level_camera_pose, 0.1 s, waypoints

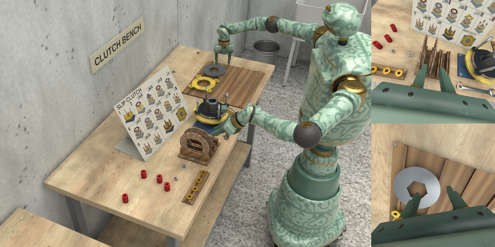R 219 1209 2078, 0 100 0, 100 0 10, 66. L 126 1116 1313, -65 70 30, 42 0 91, 30. Base. Camera 1273, 0 63 78, 100 1 0
R555802769500600500600500510066 L532779578435570530542500591030 B500500500

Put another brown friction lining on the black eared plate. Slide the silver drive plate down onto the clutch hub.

R555805769500600500599500510066 L530782580435570529542501591030
